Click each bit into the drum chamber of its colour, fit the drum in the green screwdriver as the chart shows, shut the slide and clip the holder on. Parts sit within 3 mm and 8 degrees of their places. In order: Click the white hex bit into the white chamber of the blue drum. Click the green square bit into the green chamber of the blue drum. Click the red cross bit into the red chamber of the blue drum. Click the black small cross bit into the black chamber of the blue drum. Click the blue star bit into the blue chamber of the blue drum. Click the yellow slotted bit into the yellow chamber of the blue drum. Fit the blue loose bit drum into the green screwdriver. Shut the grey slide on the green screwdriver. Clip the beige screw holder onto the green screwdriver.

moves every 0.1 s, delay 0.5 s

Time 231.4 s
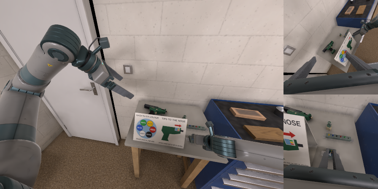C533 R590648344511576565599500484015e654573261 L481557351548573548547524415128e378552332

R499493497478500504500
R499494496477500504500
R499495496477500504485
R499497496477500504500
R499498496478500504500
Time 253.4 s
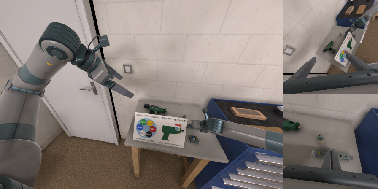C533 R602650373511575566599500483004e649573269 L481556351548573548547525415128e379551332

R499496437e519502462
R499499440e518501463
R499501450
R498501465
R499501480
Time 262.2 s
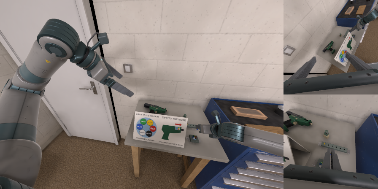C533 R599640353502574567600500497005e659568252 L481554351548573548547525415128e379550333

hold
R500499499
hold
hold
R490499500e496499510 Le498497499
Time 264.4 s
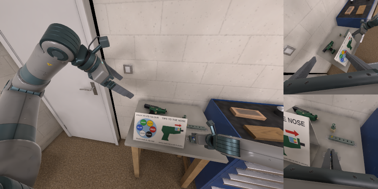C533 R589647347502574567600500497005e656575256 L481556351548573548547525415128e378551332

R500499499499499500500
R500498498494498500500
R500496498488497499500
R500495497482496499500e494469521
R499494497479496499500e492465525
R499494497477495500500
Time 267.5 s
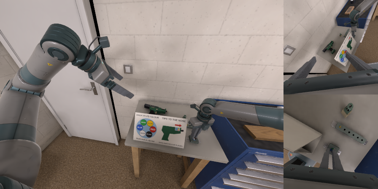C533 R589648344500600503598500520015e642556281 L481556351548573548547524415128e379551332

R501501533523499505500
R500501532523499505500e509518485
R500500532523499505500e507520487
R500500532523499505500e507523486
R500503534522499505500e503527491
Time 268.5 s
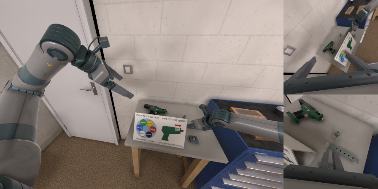C533 R590645368487580558598500522015e652566267 L481556351548573548547525415128e378551332

hold
hold
R500500499
hold
hold
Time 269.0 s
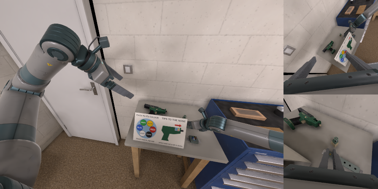C533 R589651374485575565598500522015e650574267 L481556351548573548547524415128e378551332

R500499499500500500485
hold
hold
hold
R500498499
R500495499
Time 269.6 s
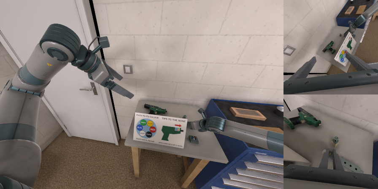C533 R589651374486574565598500522005e650575267 L481556351548573548547525415128e378551332

R500486497
R501472495e504483498
R506468483e511480486
R514475465e518485470
R521488449e524491454
R525496441e525495446
R523500443
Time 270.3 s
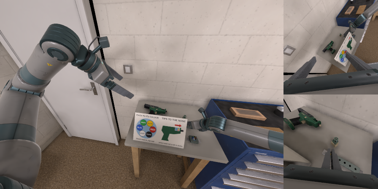C533 R589648374486574565598500522005e651573267 L481556351548573548547524415128e378551332

R519501453
R512500467
R506500482
hold
hold
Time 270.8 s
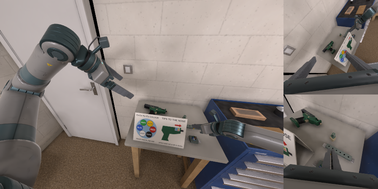C533 R597642357486574565598500521005e659569250 L481556351548573548547525415128e378551332

R500499499
hold
hold
hold
hold
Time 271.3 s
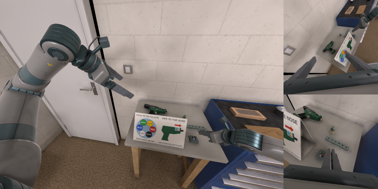C533 R600642348486574565598500522005e662568242 L481556351548573548547524415128e378551332

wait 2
R492499499
R485499498
R479499498
R478500498
R482503498
R488506498e496505510
R494508498e498505505
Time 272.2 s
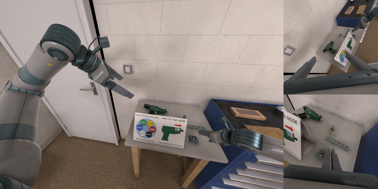C533 R598642348485575565598500522005e662569243 L481556351548573548547525415128e378551332

R498508499e498504504
R500508499e499504502
R500508499e499504502
hold
hold
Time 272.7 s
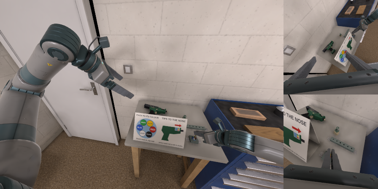C533 R592644348486574565598500522005e660571246 L481556351548573548547525415128e378551332

hold
R500500499
hold
hold
hold
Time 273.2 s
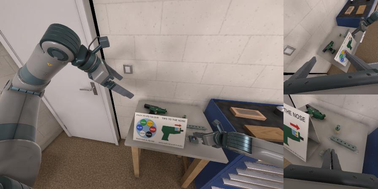C533 R592647348485574565598500522005e660573247 L481556351548573548547525415128e378551332

R500499499500500500510
hold
hold
hold
hold
R500498499495501499500
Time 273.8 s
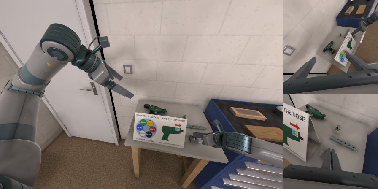C533 R592647348485574565598500522015e660573247 L481556351548573548547525415128e378551332

R500497499489502498500
R500495499482503496500
R499494498479503496500
R500494496477503495500e484471541
R500495495477504496500e482471541
R501495496477504496500e480474541
R500496496477505496485
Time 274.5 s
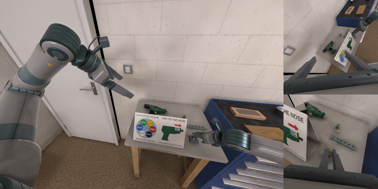C533 R592646348488580558598500520015e659569251 L481556351548573548547525415128e378551333

R500497497477505497500
R500499496477506497500
R500499496478506498500
R500500496480505498500
R500503497486504498500
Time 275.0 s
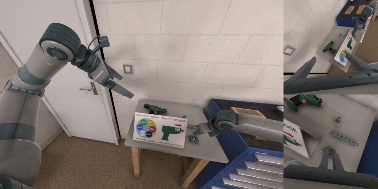C533 R592644347495595531599500515013e652558266 L481556351548573548547525415128e379551332

R500507498
R500511498
R500513498500500500500
R500513499
R500514499
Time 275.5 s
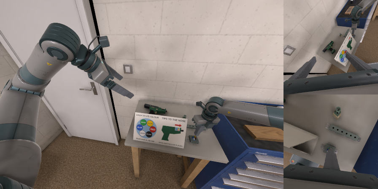C533 R592645346499600502600500507000e644555279 L481556351548573548547525415128e379551332

hold
hold
hold
hold
L502500499
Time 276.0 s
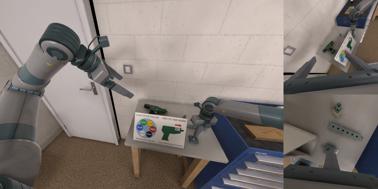C533 R593649346500600500600500506000e642558281 L481556351548573548547525415128e379551333

R500507498 L505501498500502500500
L510503496499504500500
L516504493498507499500e505503504
L523506490498509498500e507502505
L529509487497511498500e508503507
L534511483497514497500e510503507
L539512479496516497500e511503509
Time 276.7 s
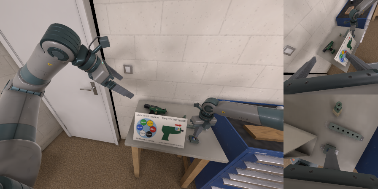C533 R593649346500600500600500506000e642558281 L482556351549573548546524415128e379552333

L543513475495518496500e514506511
L547514471495520494500e516507511
L550514467494521493500e517508512
L552514463493522492500e519509513
L553513458492523490500e521507512
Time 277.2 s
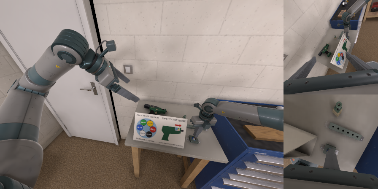C533 R593649346500600500600500506000e642558281 L492560347557573537534520408128e383553336

L554512455492524489500e522508513
L554510452491524487500e523509513
L553508450491523485500e525511514
L551506448489522484500e526512514
L549504448489520483500e529514513
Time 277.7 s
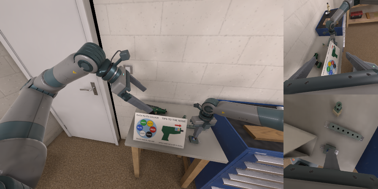C533 R593649346500600500600500506000e642558281 L511566335570570514508511401128e390555341

L547501449488518482500e532514513
L545498451487516480500e531515512
L543498454487514479500e533515511
L541496459486511479500e532516511
L539495465486508479500e535515510
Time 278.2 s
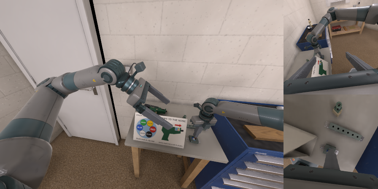C533 R593649346500600500600500506000e642558281 L535570313581554478474499403128e401558346

L537497471486504480500e535517509
L535499478487500481500e534518508
L533501484488497482500e534519507
L530505489488494483500e534520505
L528509494489492485500e534519504
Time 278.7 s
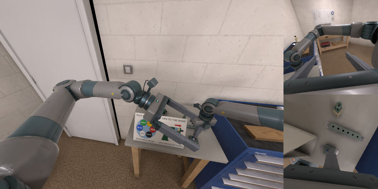C533 R592650346500600500600500506000e642558281 L552570295586524454455492411128e414563351

L527514500490489487500e534519503
L524519505492486489500e532519502
L522524509493484491500e533517501
L518529513495482493500e531516500
L515532515497482495500e531514499
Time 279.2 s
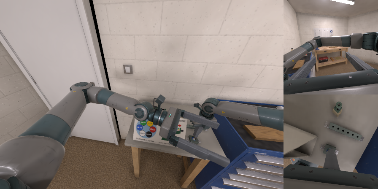C533 R592649346500600500600500506000e642558281 L565571289589494455455488411128e428569354

L511535517499481497500e529514498
L507538517500481499500e528514497
L504539518501480500500e527511498
L501540518503480502500e526511497
L498539518504481503500e525510496
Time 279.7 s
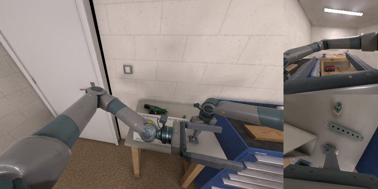C533 R592649346500600500600500506000e642558281 L573579292594479474470484406128e441575354

L495538517505482504500e523509496
L492537516505483504500e523508496
L490535515506484505500e521507496
L489532514506485505500e519507496
L488528513506487505500e516507495
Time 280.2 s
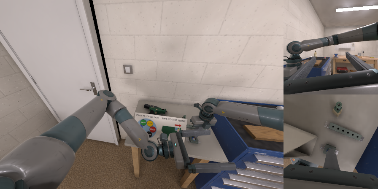C533 R592649346500600500600500506000e642558281 L575596300598479502499487401128e452580353

L488525512506488505500e514506496
L488521510506489504500e512505497
L489518508506491504500e511504497
L491514507505492503500e509503498
L492512506504494503500e507502498
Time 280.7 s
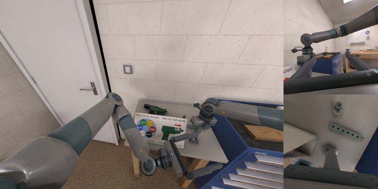C533 R592649346500600500600500506000e642558281 L572609306597483520519494402128e461584351

L494508504502495502500e506501499
L495505503e502501499
hold
hold
hold
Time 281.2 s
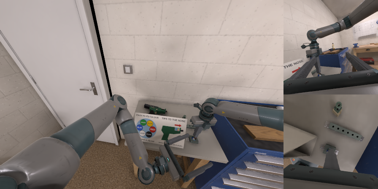C533 R592649346500600500600500506000e642558281 L568617310594486532532503405128e465585350

hold
hold
hold
hold
hold
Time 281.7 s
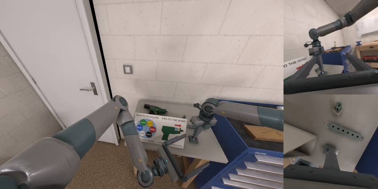C533 R592650346500600500600500506000e642558281 L567619311593487535536505407128e466586350

R500501498 L502503502500498501460e498506499
R500493499500500500540 L505506506499495502460e497514497
R501478503500501500540 L508511511497492503460e494525493
R501463511502503501540 L510514514496489503460e494531491
R501458527504508503526 L511516515496488504460e500530489
R499465542506512504500 L511517516496487504487
R486477551507515503500 L512518517496487504500
R471487552508516501500 L513519518495486504500
R455493547508515499500 L512519518495486504500
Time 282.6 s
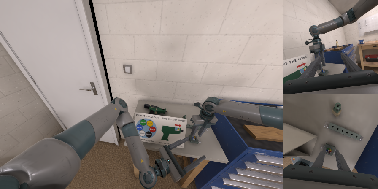C533 R592644347499600501600501505052e642555280 L569622313590491542542504409055e464592347

R447496540508515497500e458496539 L511518517495486504500
R442498535508514496500 L511518517495487504500
R441499532508513496500 L512518516495487504500
R441500531508512496500 L512518517495487504500e519512486
R440501531508512496500 L512518516495486504500e520511486
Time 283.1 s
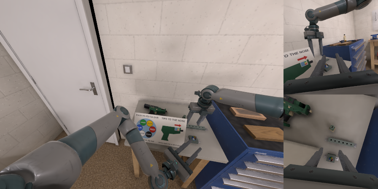C533 R586635365497600510599504487066e634553289 L574629320581499558558501419042e469602342

R440501530507512496500 L511518516495486504500
R440501530507512496500 L511518516495487504500
R440501530507512496500 L511517515496488504500
R440501530508512496500 L510516514496489504500
R441501529508512496500 L508513511497490503500
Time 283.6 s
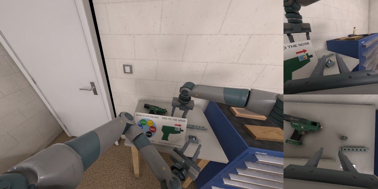C533 R563635379505598519595501469066e615551304 L580637328569507572572500431042e477608337

R443501528508512496500 L505510508497492502500
R450500524506510497500 L503505504
R459500519505508497500 L501502502499498501500
R474499512504505498500
hold
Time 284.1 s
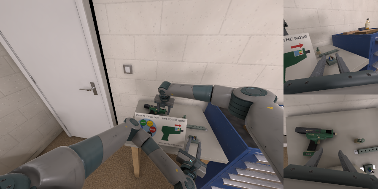C533 R539636392515595527588500453066e589553315 L584644334555515582583500444042e484613331

hold
hold
hold
hold
hold
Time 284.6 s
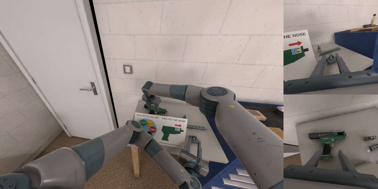C533 R524636399521593531583500444066e569555319 L586646335552517584585501448042e487614329

R497509505500499500494 L503504504
R495520510 L507508510
R494535513 L511513518
R495542511500499500500 L513514522
R496541506 L513512521499500500500
R498534502 L511508517
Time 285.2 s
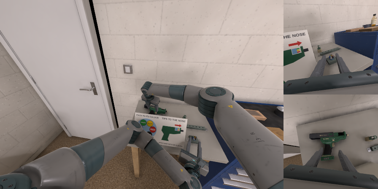C533 R524637400521593531583500444065e569556320 L586646336552517584585501448042e486614329

R499521500
L504501504
hold
R500500498
hold
